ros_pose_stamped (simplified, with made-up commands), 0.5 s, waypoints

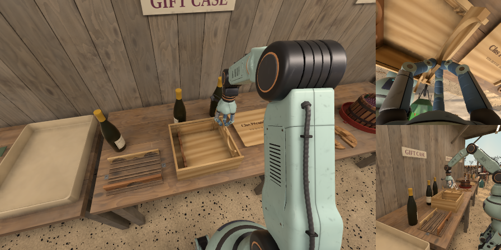R 516 -82 992, -11 0 -99, 4 -100 0, 2, tips 0 -13 146, 4 5 145, -6 5 144. Base. Camera 46 196 1563, 65 -12 -75, -18 -98 0
pose: {position: {x: 0.5164, y: -0.0815, z: 0.9919}, orientation: {x: -0.998, y: -0.023, z: 0.054, w: 0.000}}
gripper: {position: 0.0020}
thumb: {thumb_x: 0.0000, thumb_y: -0.0126, thumb_z: 0.1460}
index: {index_x: 0.0038, index_y: 0.0052, index_z: 0.1452}
middle: {middle_x: -0.0059, middle_y: 0.0052, middle_z: 0.1439}
base: {forward: 0.0000, left: 0.0000, turn_left: 0.000}

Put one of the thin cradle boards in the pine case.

pose: {position: {x: 0.5186, y: -0.0820, z: 0.9896}, orientation: {x: -0.994, y: -0.022, z: 0.102, w: 0.006}}
gripper: {position: 0.0230}
thumb: {thumb_x: 0.0000, thumb_y: 0.0121, thumb_z: 0.1310}
index: {index_x: -0.0214, index_y: -0.0130, index_z: 0.1217}
middle: {middle_x: 0.0178, middle_y: -0.0109, middle_z: 0.1224}
